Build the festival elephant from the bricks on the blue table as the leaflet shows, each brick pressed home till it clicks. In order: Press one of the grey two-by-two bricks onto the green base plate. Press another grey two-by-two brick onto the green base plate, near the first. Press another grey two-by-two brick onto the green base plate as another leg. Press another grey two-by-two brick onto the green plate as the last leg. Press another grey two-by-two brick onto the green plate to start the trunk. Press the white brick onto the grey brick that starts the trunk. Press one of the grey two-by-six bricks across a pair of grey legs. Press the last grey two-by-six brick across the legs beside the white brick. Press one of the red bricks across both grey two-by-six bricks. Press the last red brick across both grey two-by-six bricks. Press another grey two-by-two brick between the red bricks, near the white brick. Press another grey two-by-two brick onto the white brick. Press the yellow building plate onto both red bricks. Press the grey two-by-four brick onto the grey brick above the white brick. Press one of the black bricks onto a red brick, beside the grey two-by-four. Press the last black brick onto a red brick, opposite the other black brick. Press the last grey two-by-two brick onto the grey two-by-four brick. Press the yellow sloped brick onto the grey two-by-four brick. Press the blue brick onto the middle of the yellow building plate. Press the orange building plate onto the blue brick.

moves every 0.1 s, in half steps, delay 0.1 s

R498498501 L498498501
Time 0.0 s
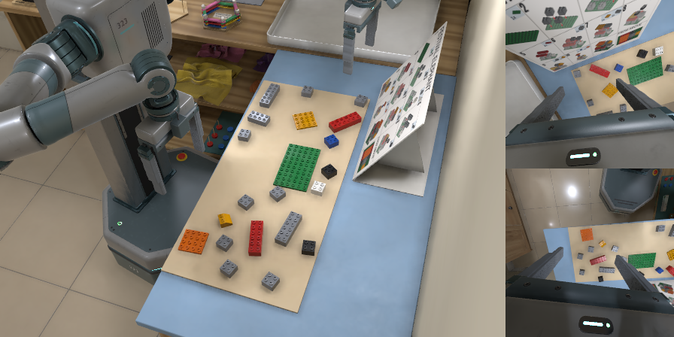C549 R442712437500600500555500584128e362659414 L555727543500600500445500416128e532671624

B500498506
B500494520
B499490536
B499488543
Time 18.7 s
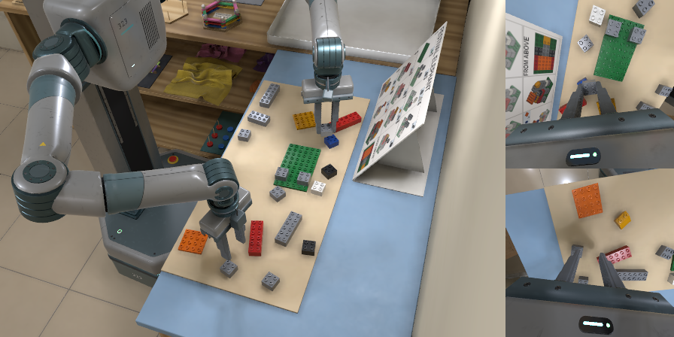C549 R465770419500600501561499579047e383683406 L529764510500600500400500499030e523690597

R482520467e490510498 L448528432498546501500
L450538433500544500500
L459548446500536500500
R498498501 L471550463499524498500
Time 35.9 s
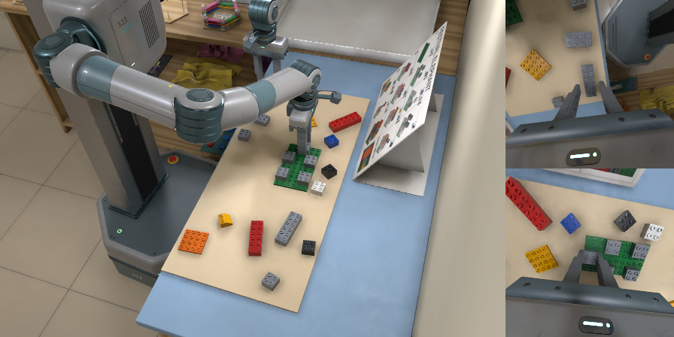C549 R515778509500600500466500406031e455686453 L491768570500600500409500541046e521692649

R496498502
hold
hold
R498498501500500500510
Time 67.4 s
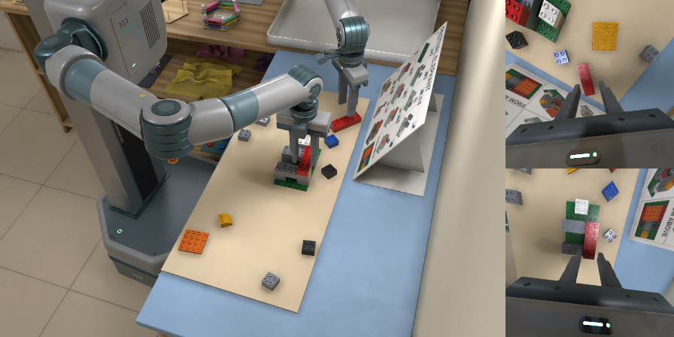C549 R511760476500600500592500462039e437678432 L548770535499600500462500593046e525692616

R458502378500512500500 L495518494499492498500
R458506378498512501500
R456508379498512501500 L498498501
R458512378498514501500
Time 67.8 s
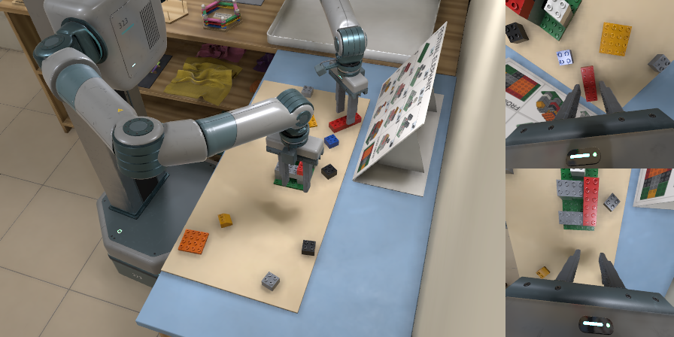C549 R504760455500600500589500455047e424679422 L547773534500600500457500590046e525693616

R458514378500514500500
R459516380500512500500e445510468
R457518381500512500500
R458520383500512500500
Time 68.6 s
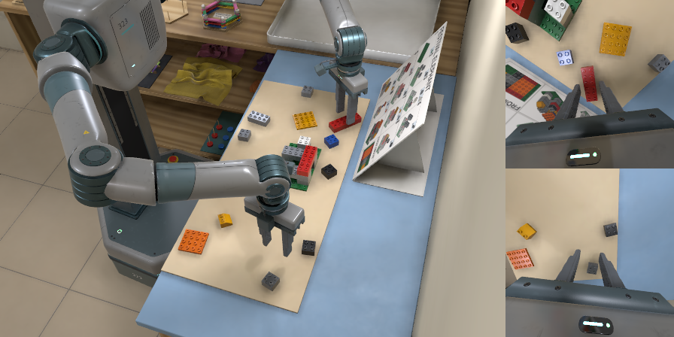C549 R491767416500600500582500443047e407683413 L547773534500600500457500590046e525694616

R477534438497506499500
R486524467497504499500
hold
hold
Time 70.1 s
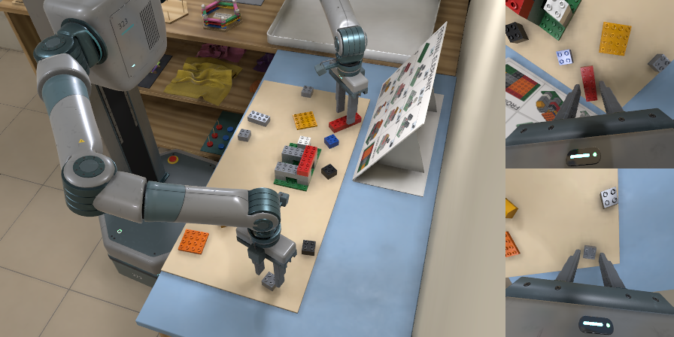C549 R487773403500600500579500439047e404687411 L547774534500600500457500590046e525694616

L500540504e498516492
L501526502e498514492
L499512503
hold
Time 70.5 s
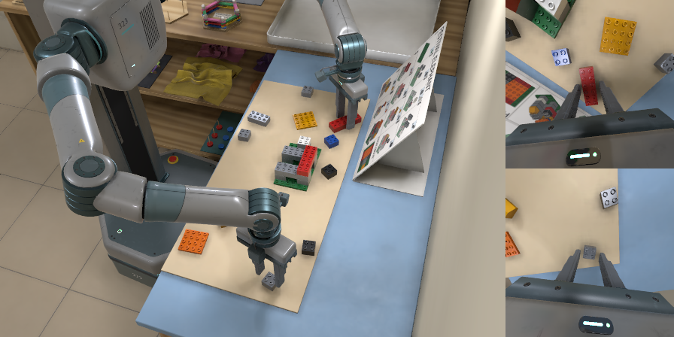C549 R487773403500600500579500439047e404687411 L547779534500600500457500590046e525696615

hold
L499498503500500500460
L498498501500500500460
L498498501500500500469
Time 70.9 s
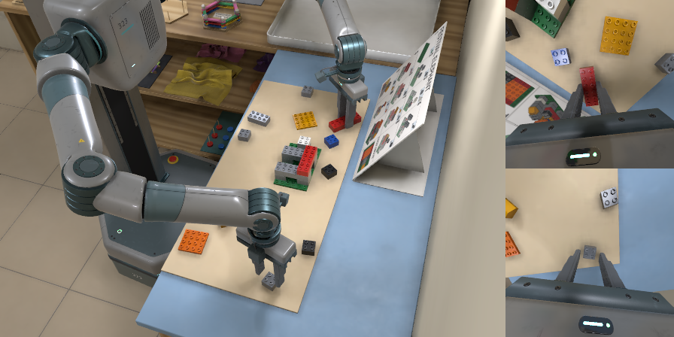C549 R487773403500600500579500439047e404687411 L547780534500600500457500590030e525696615

hold
L499492503
L499460503
L495424498500498500500
L473404480500488500500
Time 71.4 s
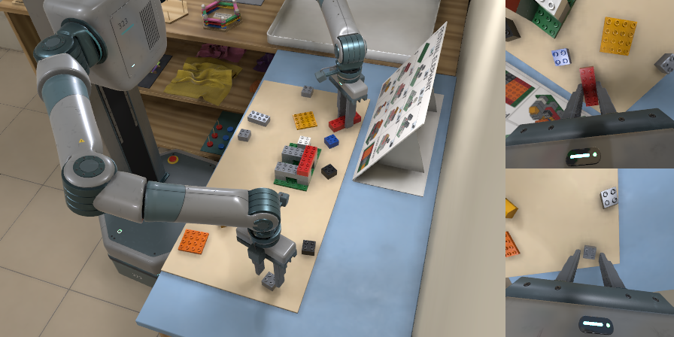C549 R487773403500600500579500439047e404687411 L547778534500600500457500590030e525696616

L444410456500474500500e501452464
L419432432500462500500e497462442
L407452420501456502500e493472430
L400466415501454502500
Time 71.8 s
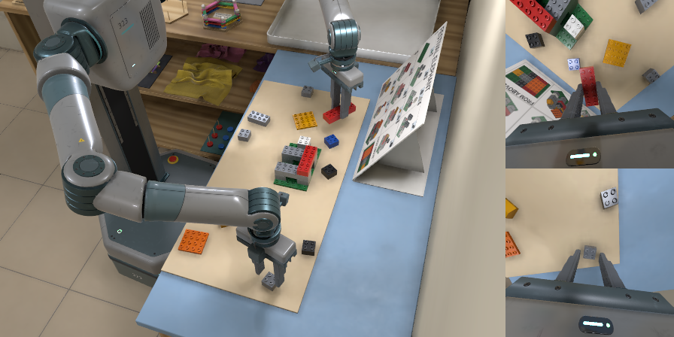C549 R487773403500600500579500439047e404687411 L538762526501600500444500583030e525686609

L398474416501454502500
L398480416500454500500
L398488416498452501500
L398494416498452501500e476496407
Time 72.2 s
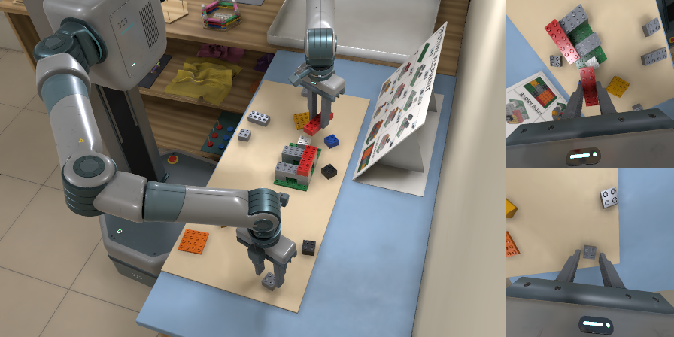C549 R487773403500600500579500439047e404687411 L521758511500600501423500564030e522685594

L401504418498452501500
L409520426500458500500
L422534438500464500500
L448540460498476501500
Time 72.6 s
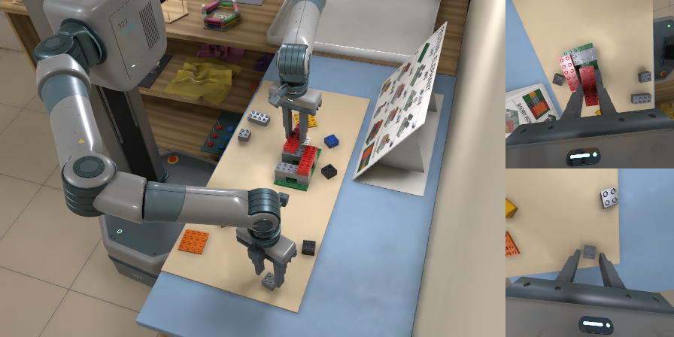C549 R487773403500600500579500439047e404687411 L507759499500600500410500544030e519685583

L474538483
R499496503 L495530498
L499524503
hold
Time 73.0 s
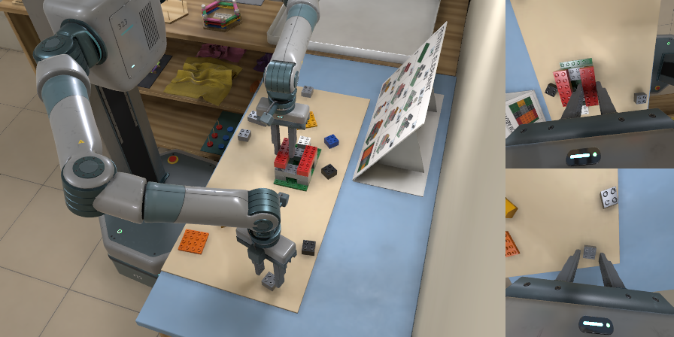C549 R487773403500600500579500439047e404687411 L500766493500600500406500534030e517689577

hold
hold
hold
L499516503
L499530503
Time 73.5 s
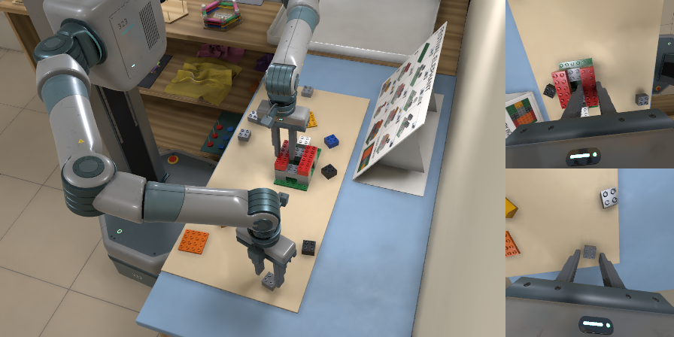C549 R487773403500600500579500439047e404687411 L500768494500600500406500534030e517690577

L499532503
L499528503
L499512503
L499502503
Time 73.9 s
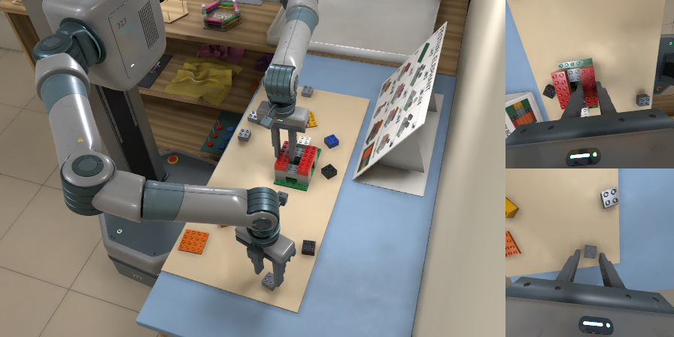C549 R487773403500600500579500439047e404687411 L500768494500600500406500534030e516691577

L499500503
hold
hold
hold
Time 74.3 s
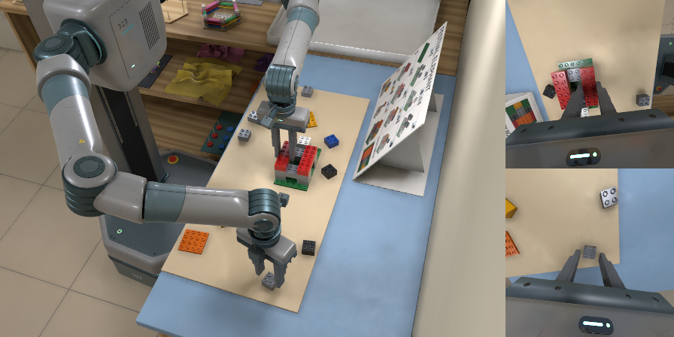C549 R487773402500600500579500439047e404687411 L500768493500600500406500534030e517691577

hold
R500516504
R501534506
R501538506
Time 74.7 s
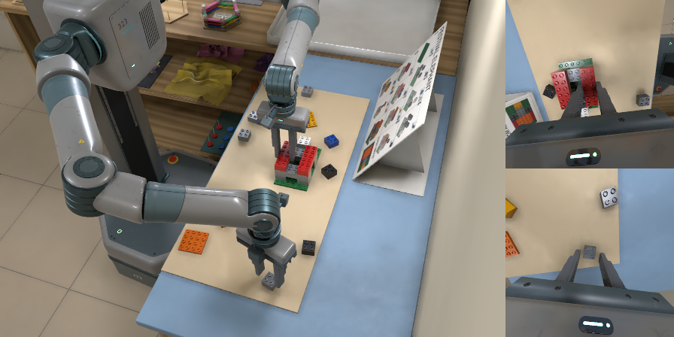C549 R487774403500600500579500439047e404687411 L500768493500600500406500534030e517691577

R500526504
hold
hold
hold
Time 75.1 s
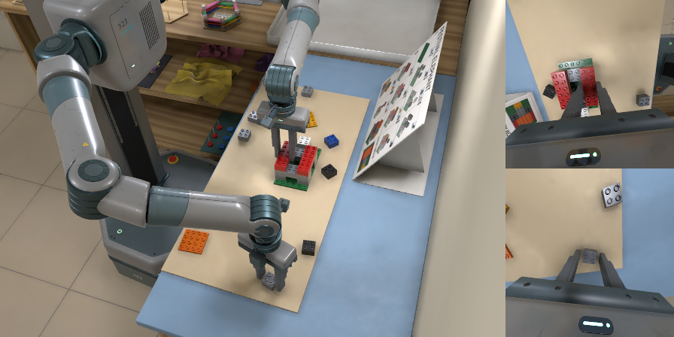C549 R487779403500600500579500439047e405690412 L500768493500600500406500534030e517691577

R499498503500498500460 L499500503500500500510
R499498503500498500460 L499500503500500500508
R499498503500500500468
hold
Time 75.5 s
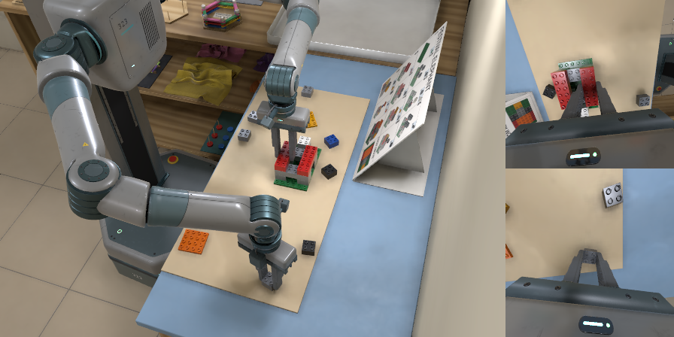C549 R487779403500600500580500440031e405690412 L500768493500600500406500534030e517691577

hold
hold
R501494506 L499494503
R507472528500510500500e508500503 L499474503e497482495
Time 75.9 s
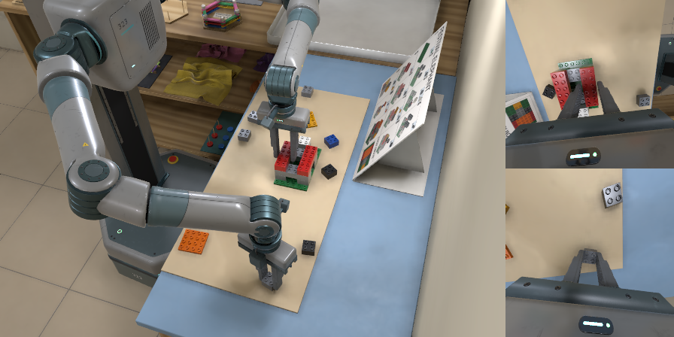C549 R487779403500600500579500439031e405690412 L500769494500600500406500534038e517691577

R513450556500520500500e514470507 L497454508e500482496
R520438588500532500500e514472507 L494444538e512464530
R524440611500540500500e531458514 L489446576e524466564
R527450622500546500500 L487460608e530470587
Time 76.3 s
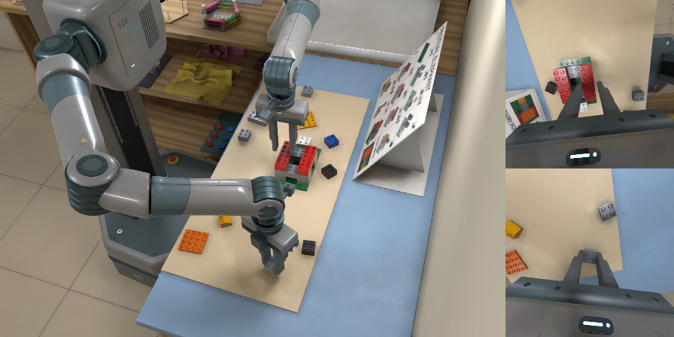C549 R490772413500600500571499430031e405687412 L500762496500600500406500534038e517688578

R529456626500548500500 L485472622500500500508e529480599
R530462628502548499500 L483484628
R528468624503546501500 L484492629
R528468624503546501500 L483494628
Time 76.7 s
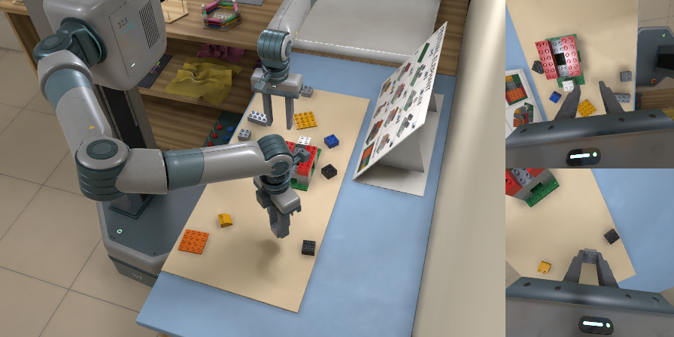C549 R495765436500600500546499411031e414680416 L497758519501600499406501534046e523683600

R529470626500546500500 L484496629
R529474626500548500500 L482500630
R529478626500548500500e569478547 L482504630
R529480626502548499500e571482551 L482510626
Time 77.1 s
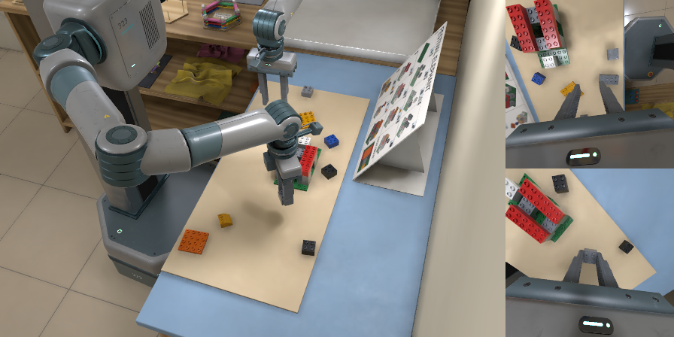C549 R501760457500600500520500402031e424677423 L495757541501600499406501534046e525683620

R528484624500548500500e573486556 L483516619
R530486623500548500500e573488561 L486524597
R530490623500546500500 L490526571
R529496621502546499500 L492520539
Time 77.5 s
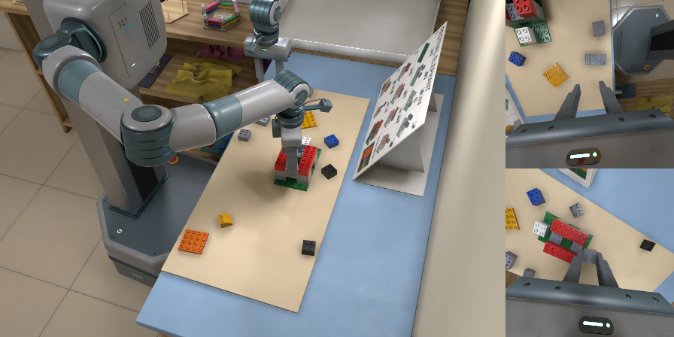C549 R505758476500600499495499400031e433675430 L493760557501600499406501534046e524685634

R524506617502544499500 L495510518
R519518597502538499500
R514526571500528500500
R507530539
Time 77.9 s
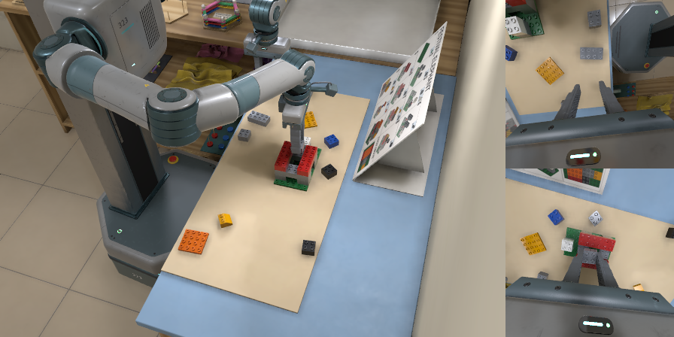C549 R510760496499600500469500405031e446675443 L492762561500600500406500534046e523686639

R503526516
R499518503
R497506499501500497500
R497500499
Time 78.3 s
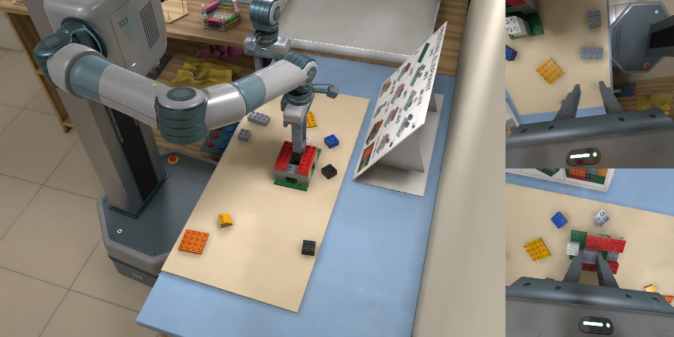C549 R511764498499600500466500406031e448677444 L492762560500600500406500534046e523686639

hold
hold
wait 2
R497498499 L496498497
R496498497
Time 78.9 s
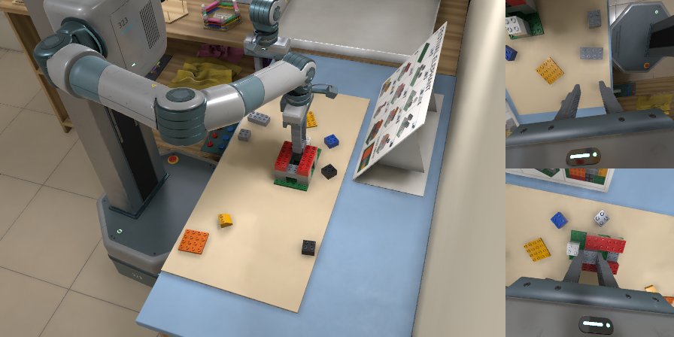C549 R511764498500600500466500406031e448677444 L492762560500600500406500534046e523686639

hold
hold
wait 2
R498508501
R497516499500502500500
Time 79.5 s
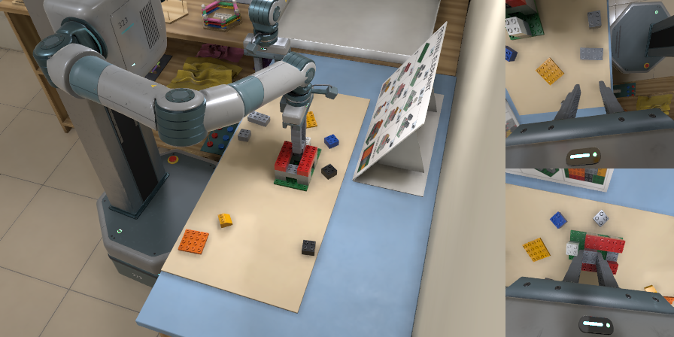C549 R511764498500600500466500406031e447677444 L492762560500600500406500534046e523686638

R497520499
R497516499
hold
R498504501
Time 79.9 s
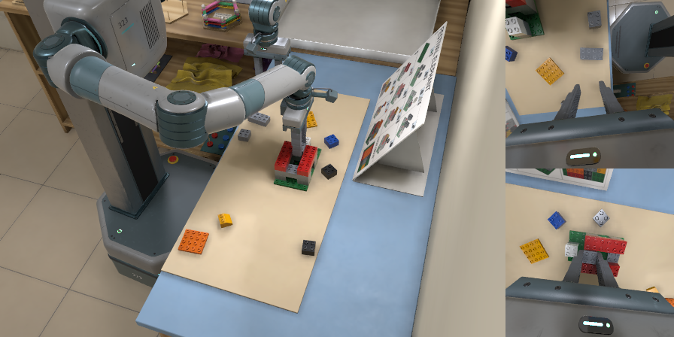C549 R511767498500600500465500406031e448679444 L492762560500600500406500534046e523686638

hold
hold
R497512499
R497520499
R497520499
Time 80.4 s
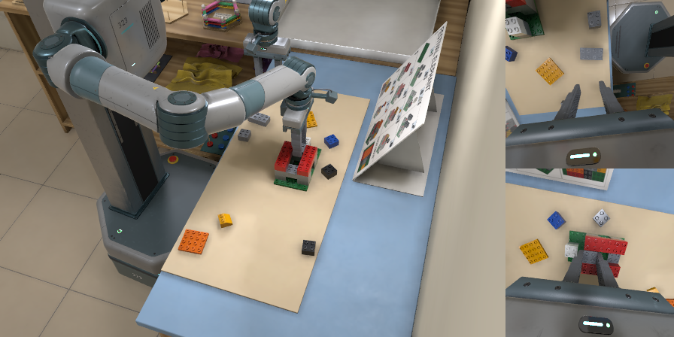C549 R511768498500600500465500406031e448679444 L492762560500600500406500534046e523686638

L499500498
R497508499
R497502499
R497500499
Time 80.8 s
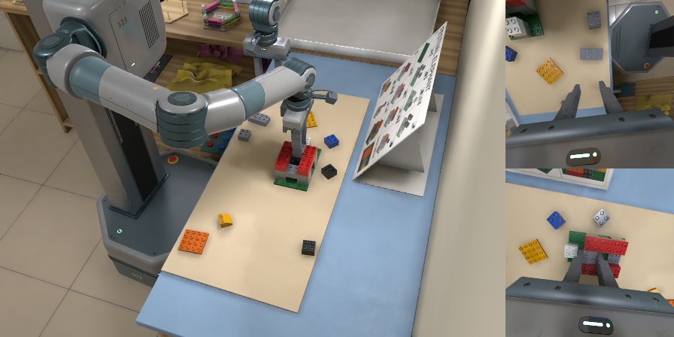C549 R511768498500600500465500406031e448680444 L492763560500600500406500534046e523687638

hold
hold
R497500499500500500510
R497500499500500500508
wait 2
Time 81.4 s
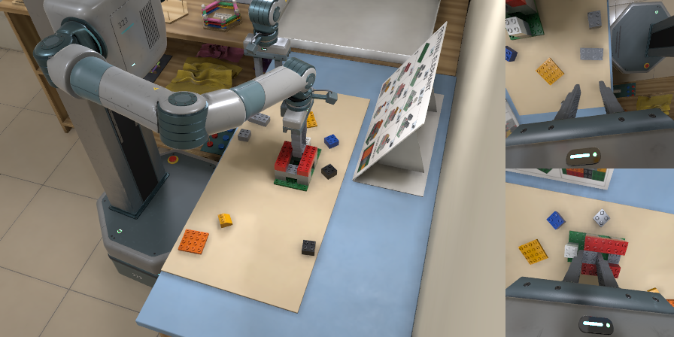C549 R511768498500600500465500406031e448680444 L492763560500600500406500534046e523686638

hold
hold
R497494499 L504498503
R498476501 L528494511
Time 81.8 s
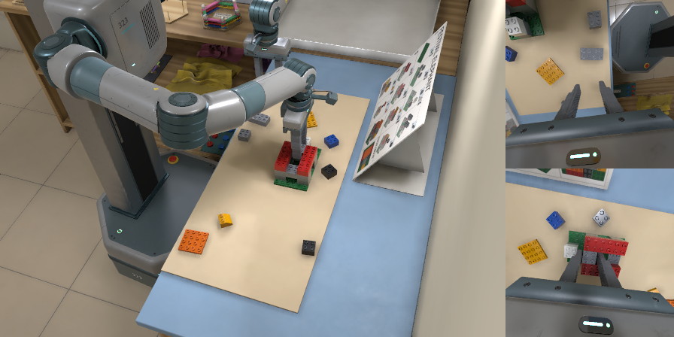C549 R511768498500600500465500406039e448680444 L492763560500600500406500534046e523686638

R497456495 L558494524
R499446461500498500500 L587506534500502500500e485498562
R499452419500496500500 L601522541
R500468383500494500500 L604536541
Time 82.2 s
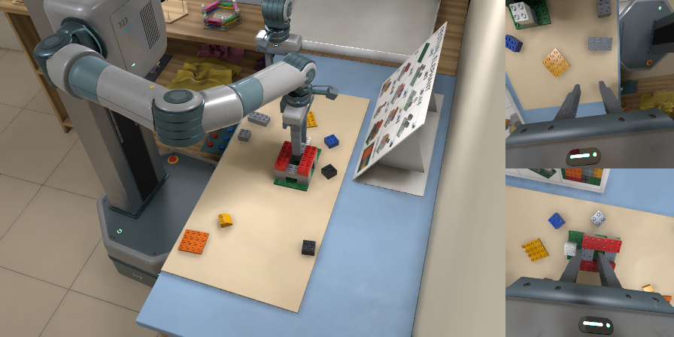C549 R511762495500600500466500406039e447677443 L502763564500600500406500534046e522686645

R498488366500492500508e448498447 L598544540502502499500
R500500360500492500500 L579546531
R499508359500492500500 L555544523
R500514360500492500500 L528530513
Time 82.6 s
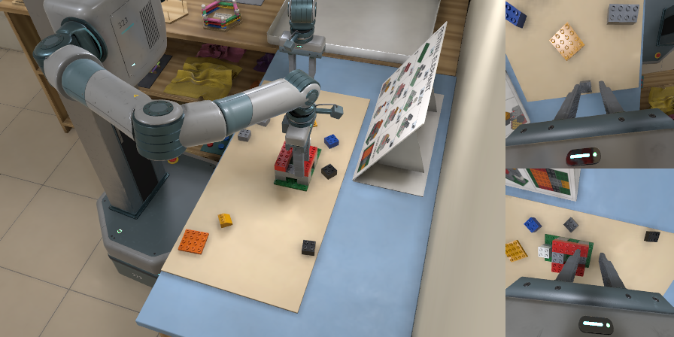C549 R511760469500600500471500404047e436676432 L520771571499600500407499536046e519690654

R498518361500492500500 L512514506
R498524361500492500500
R499526363497492499500
R498532366497492499500
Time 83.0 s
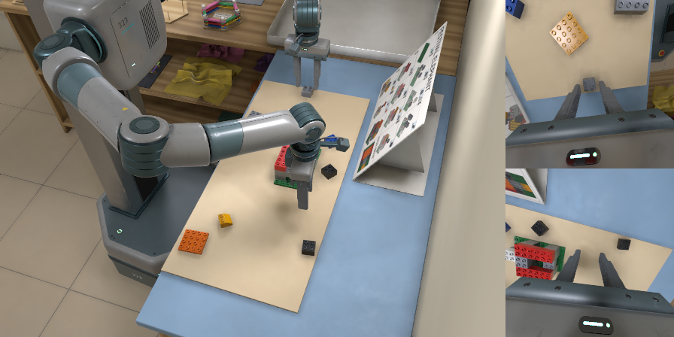C549 R511764445500600501475501403047e430681426 L521773571500600500407500535046e519691655

R499538377497492499500
R499542399
R499542428499496498500
R499530461
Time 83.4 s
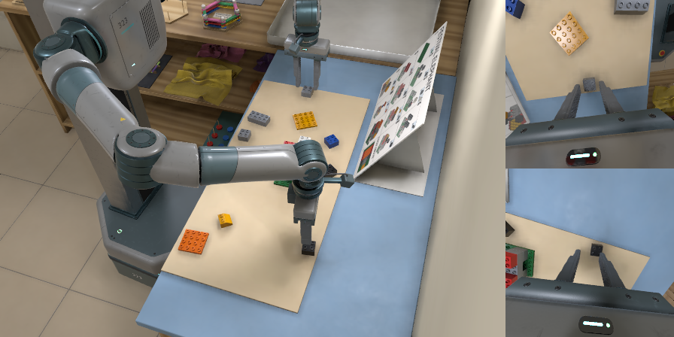C549 R511770428500600500479500402047e428685424 L521773571500600500406500535046e519691655

hold
hold
hold
R498498501
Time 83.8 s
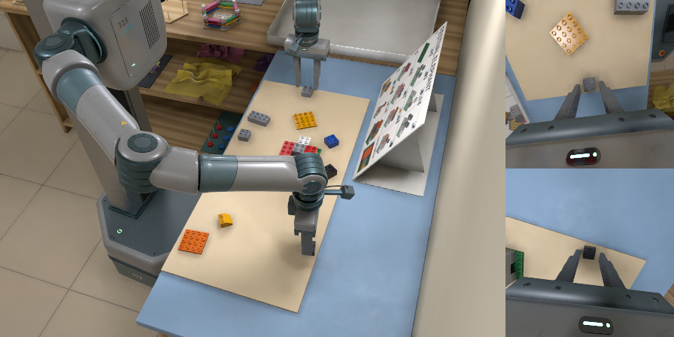C549 R512773425500600500479500402047e427688424 L521773571500600500407500535046e519691655

hold
L498508501
L499526503
L499536503500502500500
L499532503
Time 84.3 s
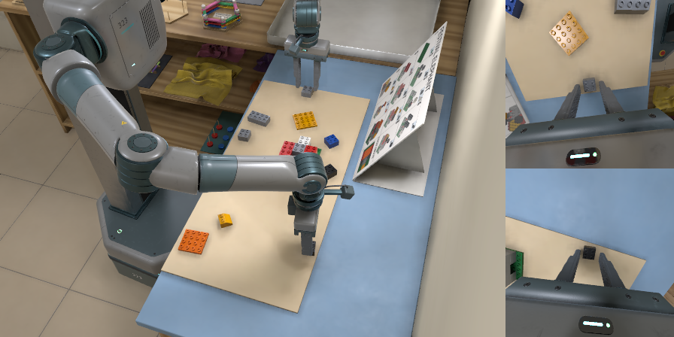C549 R512773425500600500479500402047e427688424 L521775571500600500407500535046e519692655

L498518501
L498508501
hold
hold
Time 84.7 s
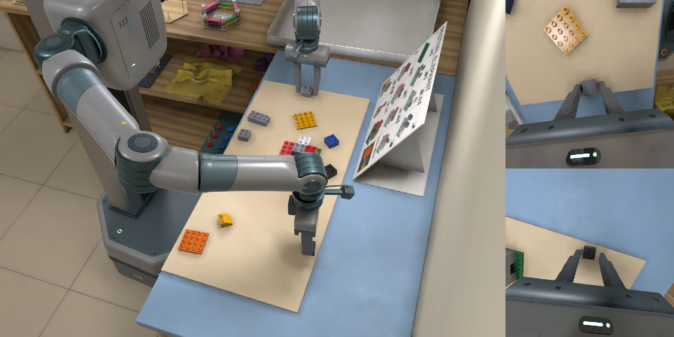C549 R512773425500600500479500402047e427688424 L521779572500600500407500536046e519694655

L498498501500500500460
L498498501500500500460
L498498501500500500460
L498498501500500500490
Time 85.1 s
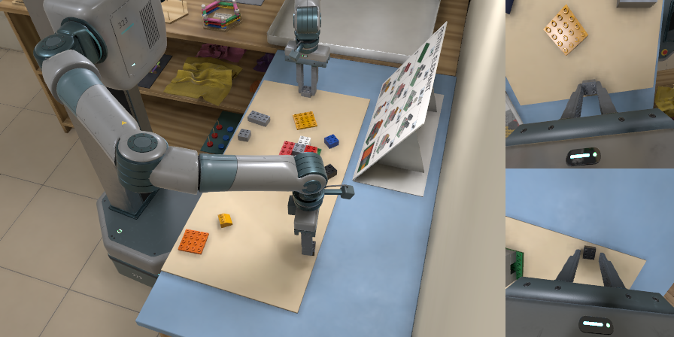C549 R512773425500600500479500402047e427688424 L521780572500600500407500536031e519694655

L498488486500500500490
L495468461500498500490
L491454429
R497498499 L488450404e527474408
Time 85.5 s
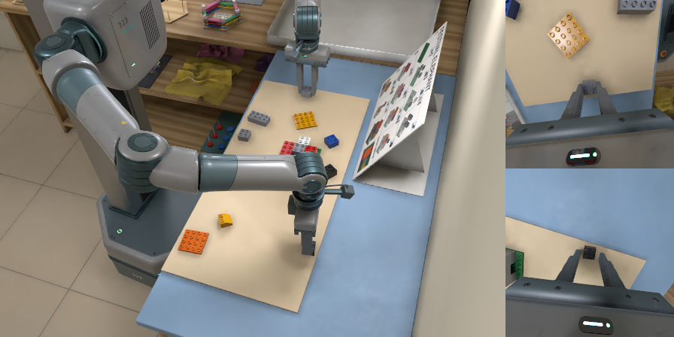C549 R512773425500600500479500402047e427688424 L521777568500600500407500536031e520694653

L485456390
L486460383
L485466381
L485468379497498499500
